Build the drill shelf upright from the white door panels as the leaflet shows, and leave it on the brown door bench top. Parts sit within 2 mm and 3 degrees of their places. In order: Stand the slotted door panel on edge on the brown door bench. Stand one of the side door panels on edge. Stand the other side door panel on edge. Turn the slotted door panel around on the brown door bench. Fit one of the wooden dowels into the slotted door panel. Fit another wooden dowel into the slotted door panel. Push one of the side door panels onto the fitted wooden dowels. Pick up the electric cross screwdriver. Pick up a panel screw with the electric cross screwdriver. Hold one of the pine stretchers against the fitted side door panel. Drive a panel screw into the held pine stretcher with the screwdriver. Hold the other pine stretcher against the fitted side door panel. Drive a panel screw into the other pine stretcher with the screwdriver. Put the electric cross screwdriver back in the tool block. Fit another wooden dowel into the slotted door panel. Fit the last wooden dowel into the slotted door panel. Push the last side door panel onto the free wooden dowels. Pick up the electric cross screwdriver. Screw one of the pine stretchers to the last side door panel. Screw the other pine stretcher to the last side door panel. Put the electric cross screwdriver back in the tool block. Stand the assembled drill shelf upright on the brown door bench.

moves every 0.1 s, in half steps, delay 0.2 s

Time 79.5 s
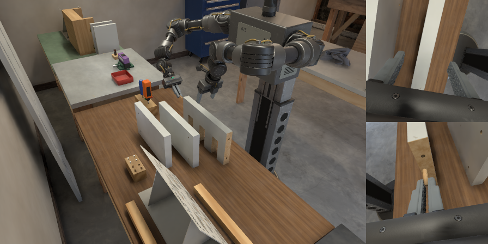C537 R493700573543557430414501448006e487628675 L525670522483594529585499552074e557587447

R504560497
R502530498
hold
hold
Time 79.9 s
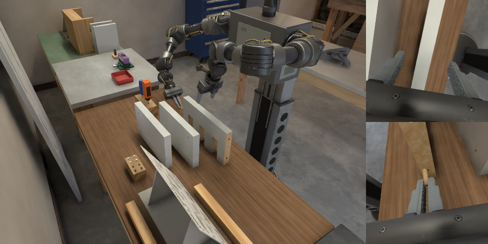C537 R494716573542557430414500449006e487637669 L525670522483594529585499552074e557587447

hold
hold
L502510498495500497500
L504524497489500494500
L503544495479500488500
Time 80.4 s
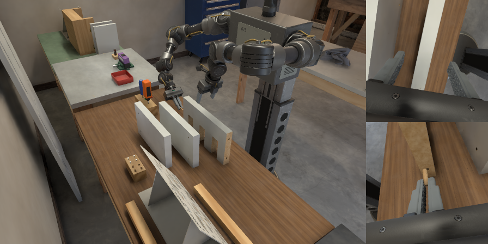C537 R494717572542557430414500449006e487638669 L525670521483594529585499552074e557587447

L505560493470500483500
L505576493468500482500
L507590493470500481500
R500500500 L507594493479500488500e459550563
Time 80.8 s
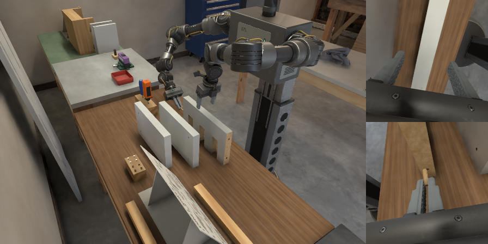C537 R494717572542557430414500449006e487638669 L525680520492599514585500552074e551588455

L505590495486500492500
L503574495
L502558498
L502538500
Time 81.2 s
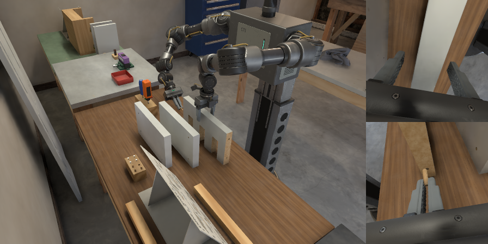C537 R494717573542557430414500449006e487639669 L526698519500600500585500552074e542598468

L500522500
L500510500
hold
hold
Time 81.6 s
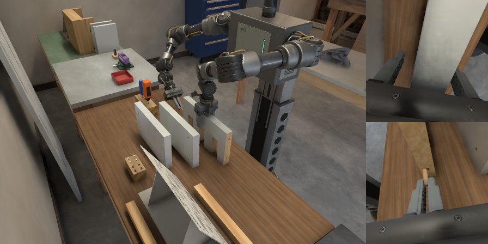C537 R494717572542557430414500449006e487638669 L526705519500600500585500552074e541605469

hold
L500498500500500500460
L500498500500500500460
L500500500500500500460
L500500500500500500460
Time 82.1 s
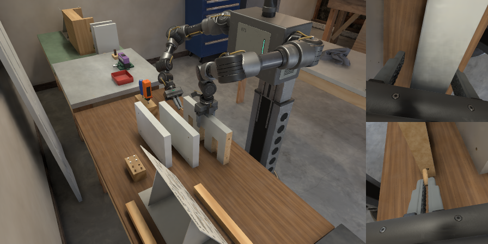C537 R494717573542557430414500449006e487638669 L526705519500600500585500552066e541605469

L500500500500500500460
L502500500500500500490
L502500502500500500490
L502500502500500500490
hold
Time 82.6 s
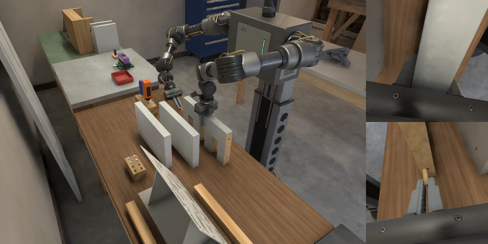C537 R494717572542557430414500449006e487638669 L526705519500600500585500552035e541605469

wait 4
R502504500
R504510497
R505520493
R506528489
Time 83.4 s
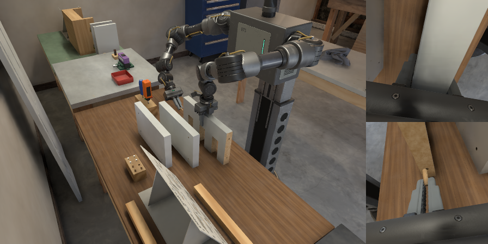C537 R494717572542557430414500449006e487639669 L526705519500600500585500552035e541605469

R510536486
R511540484500498502500
R511536484
R511528484
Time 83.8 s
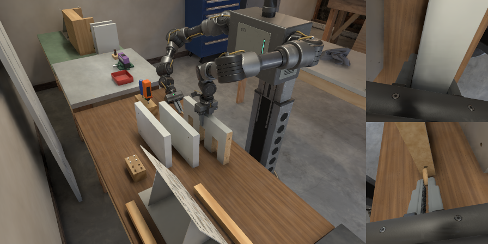C537 R496723570542557430414500449006e487642666 L526705519500600500585500552035e541605469

R510520486
R510512488
R506504491
R505500493
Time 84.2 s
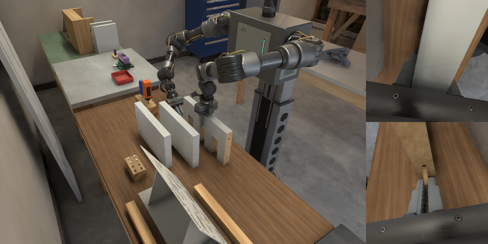C537 R497729567543557430415500448006e487647662 L526705519500600500586500552035e541605469

hold
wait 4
R502500498
R503500495
R505500495
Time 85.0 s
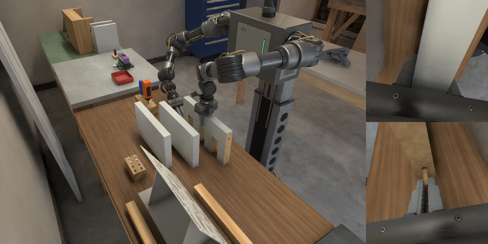C537 R498729566542557430415500448006e487648661 L526705519500600500586500552035e541605469

R505498495
R505498493
R506500491 L500500502
R508498488 L500500502500500500500
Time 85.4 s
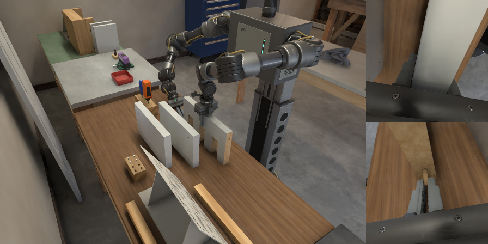C537 R499729565542557430415500448006e487648660 L526705519500600500586500552035e541605469

R510498486 L498500502
R509498484 L499500504
R511498484 L497500507
R511498484498500498500
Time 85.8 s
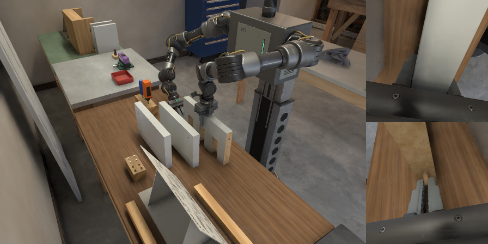C537 R499729564542558430414500448006e487649660 L526705519500600500586500552035e541605469

R511498484
R511498484 L496500509
hold
hold
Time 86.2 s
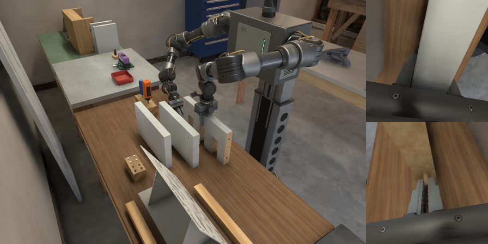C537 R500729563542558430414500449006e487649659 L526705519500600500586500552035e541605469

hold
R510498486
R508498488498500498516 L497500507
R507498493
R503498495 L499500504
R502498500 L500500502
